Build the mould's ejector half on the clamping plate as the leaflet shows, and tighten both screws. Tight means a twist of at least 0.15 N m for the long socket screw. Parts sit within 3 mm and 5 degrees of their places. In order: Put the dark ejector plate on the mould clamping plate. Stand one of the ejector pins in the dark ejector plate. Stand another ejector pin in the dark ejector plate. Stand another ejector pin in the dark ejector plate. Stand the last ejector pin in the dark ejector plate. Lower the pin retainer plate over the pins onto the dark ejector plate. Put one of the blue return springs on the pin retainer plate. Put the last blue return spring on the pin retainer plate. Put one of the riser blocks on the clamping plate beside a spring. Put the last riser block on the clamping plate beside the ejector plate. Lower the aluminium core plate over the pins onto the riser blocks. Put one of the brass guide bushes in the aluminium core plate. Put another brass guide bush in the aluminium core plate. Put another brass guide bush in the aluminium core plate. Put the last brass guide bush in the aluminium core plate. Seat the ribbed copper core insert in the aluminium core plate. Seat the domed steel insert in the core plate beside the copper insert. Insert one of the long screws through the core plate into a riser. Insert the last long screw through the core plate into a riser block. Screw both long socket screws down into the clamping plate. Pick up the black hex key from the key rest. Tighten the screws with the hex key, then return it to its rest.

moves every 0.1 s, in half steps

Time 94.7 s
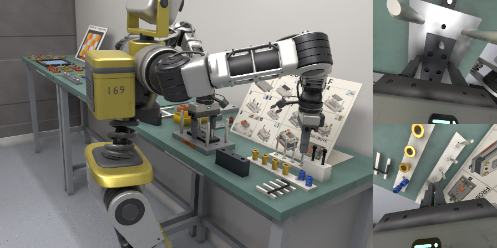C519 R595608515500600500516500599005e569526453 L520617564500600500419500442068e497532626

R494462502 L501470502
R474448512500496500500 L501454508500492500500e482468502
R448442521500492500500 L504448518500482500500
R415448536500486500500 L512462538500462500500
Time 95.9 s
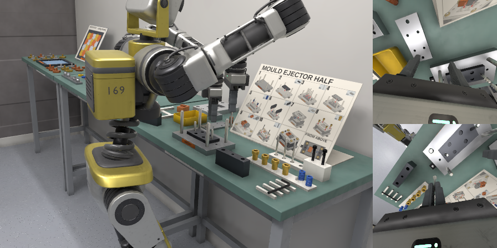C519 R539586545500600500491500600005e560507477 L530610596500600500515500401071e476529636

R420514600500498500500 L524512570500432500503
R438538585 L521522563500440500500
R455560563e474530580 L515534552500450500500
R477560536503500501500e486528550 L509538531502468499500
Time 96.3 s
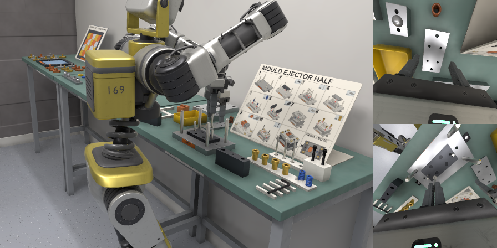C519 R526595561500600499490501600005e554511499 L534615609500600499554499416074e473532637

R492548514e496522525 L505534513502486499500e505528502
R501526502 L503520503e500526504
Le500508500
hold
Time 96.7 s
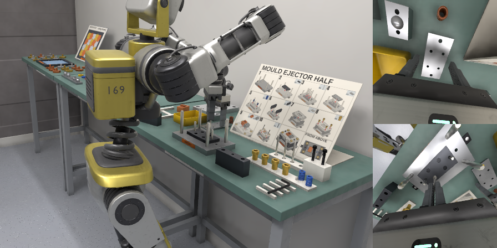C519 R526600562500600500490500600005e553514503 L534619610500600500557500418074e474536638

R502500499
hold
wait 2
R502502499
R502506499
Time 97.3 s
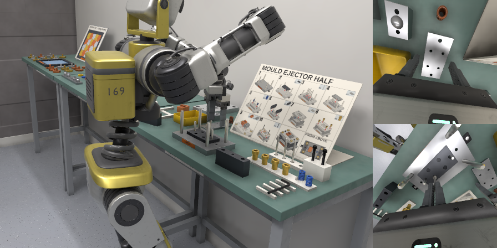C519 R526600562500600500490500600005e553514502 L534619610500600500556500417074e474536638

R500512500
R500516500
R500516500
hold
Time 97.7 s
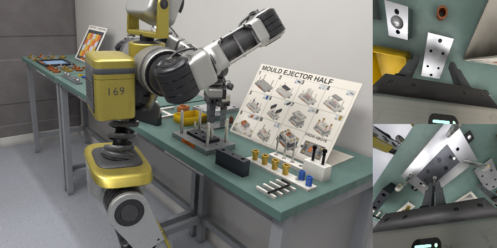C519 R526603562500600500490500600005e553516503 L534619610500600500556500417074e474536638

hold
hold
R500502500500500500513
hold
hold
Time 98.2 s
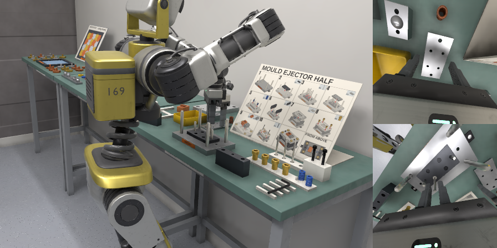C519 R526603562500600500490500600018e553516503 L534619610500600500556500417074e474536638

R500496500
R500480500
R500460500
R504428499
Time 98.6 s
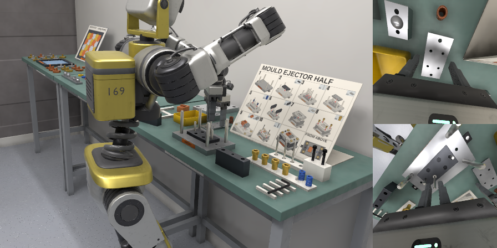C519 R526599562500600500490500600018e553514502 L534619610500600500556500417074e474536638

R512406498e497456469
R532416495e502464465
R553446489
R582484474498506501500
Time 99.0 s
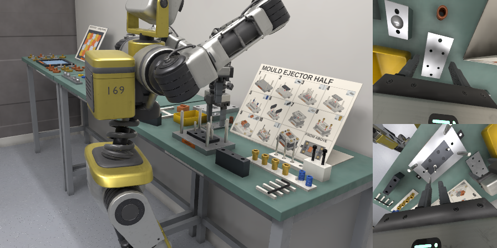C519 R532582560500600500490500600018e554507494 L534619610500600500556500417074e474535638

R604510457500512500503
R612530446500516500500
R612540439500518500500e533522434
R611544437500518500500
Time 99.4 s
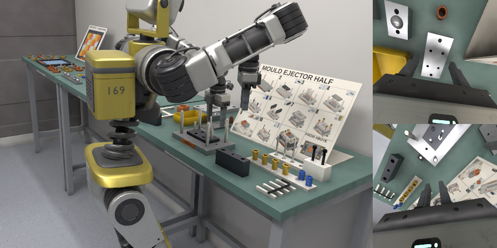C519 R556587550500600500501500600021e562512481 L534619610500600500556500417074e474535638

R609542438500518500500
R601540444499518498500
R586538451499516498500
R557536468499510498500
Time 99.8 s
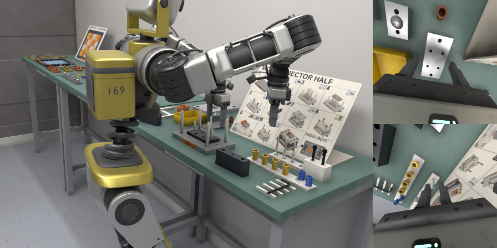C519 R577596537500600500514500599021e567518469 L534619610500600500556500417074e474535638

R529534485
R509520497500502500500
hold
hold
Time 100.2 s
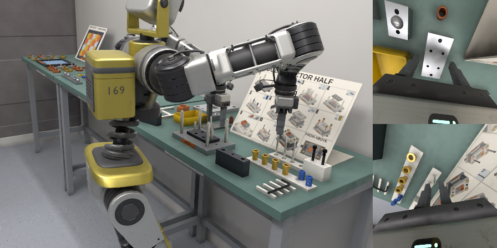C519 R581601535500600500516500599021e568521468 L534619610500600500556500417074e474535638

hold
hold
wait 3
R498518501
R498536501e502510512
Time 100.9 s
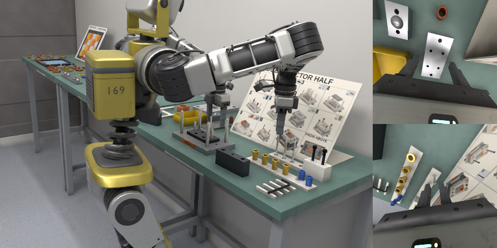C519 R581602536500600500516500599021e568522469 L534619610500600500556500417074e474535638

R500540500
R500530500
R499516498
hold
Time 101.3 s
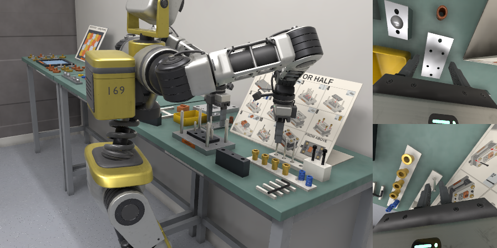C519 R580608536500600500516500599021e569524470 L534619610500600500556500417074e474535637

R500500500
R500500500500500500479
hold
hold
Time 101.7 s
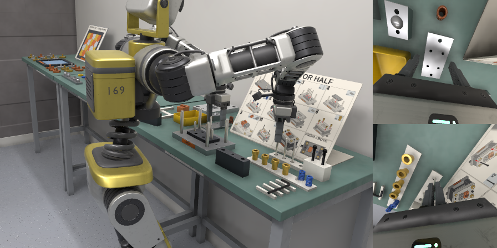C519 R580608536500600500516500599005e569524470 L534619610500600500556500417074e474535637

hold
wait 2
R500482500
R497464503
R480450514500496500500
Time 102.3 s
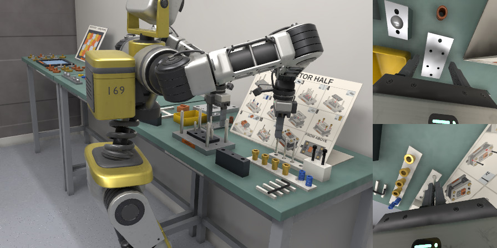C519 R580603536500600500516500599005e568522470 L534619610500600500556500417074e474535637

R455448529500492500500
R427456550500490500500
R403472566498486501500
R392480572500484500500e475478576
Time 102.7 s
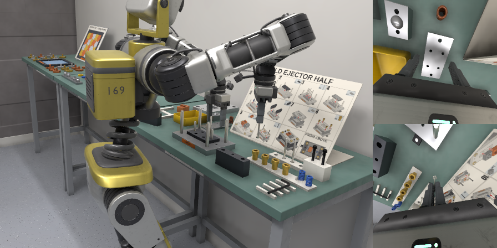C519 R563595548500600500507500600005e565517477 L534619610500600500556500417074e474535637

R390482573500484500500e469478578
R392482572500484500500e464484582
R390482573500484500500
R389486569501484502500
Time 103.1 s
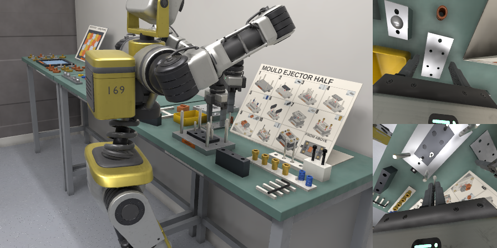C519 R539591563500600499495501600005e558513495 L534619610500600500556500417074e474535637

R390494560501486502500
R405514542
R425532523502498499500
R456540508
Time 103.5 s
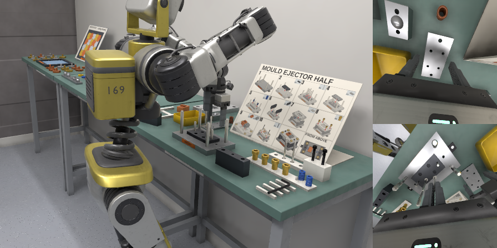C519 R520595571500600500490500600005e549515509 L534619610500600500556500417074e474535637

R482540502
R498524501
R500508500
hold
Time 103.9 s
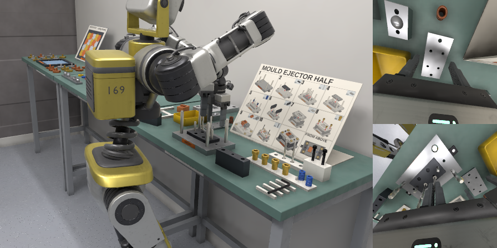C519 R519599571500600500490500600005e548517511 L534619610500600500556500417074e474535637

hold
hold
hold
R502500499
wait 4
R499500498
hold
hold
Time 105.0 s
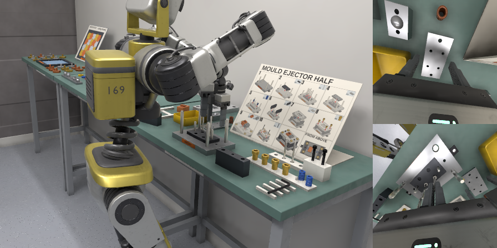C519 R519600571500600500490500600005e549517511 L534619610500600500556500417074e474535637

R500506500
R500512500
R500516500
R500514500e497502503
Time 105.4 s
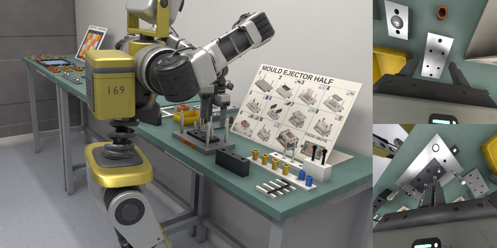C519 R519602571500600500490500600005e549518511 L534619610500600500556500417074e474535638

R500510500e497500503
Re498498501
hold
hold
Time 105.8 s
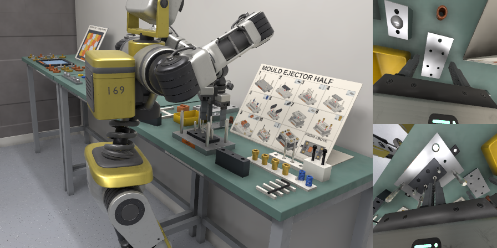C519 R519603571500600500490500600005e548518512 L534619610500600500556500417074e474535637

R500502500500500500513
R500500500
hold
hold
hold
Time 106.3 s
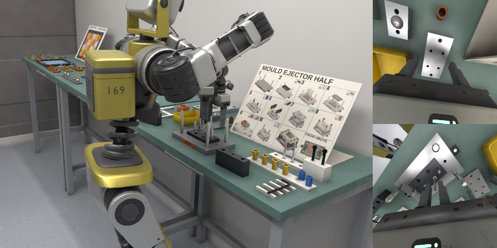C519 R519603571500600500490500600018e548518512 L534619610500600500556500417074e474535638

hold
R500492500
R500478500
R501452497
R503422497
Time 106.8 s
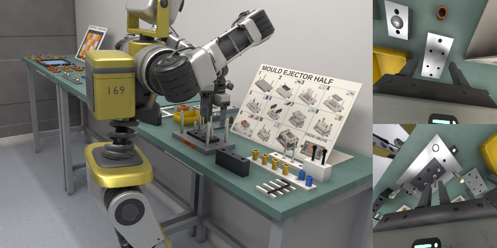C519 R520597571500600500490500600018e548515510 L534619610500600500556500417074e474535637

R508414488
R518424474
R535450457
R560480444500504500500e533482434
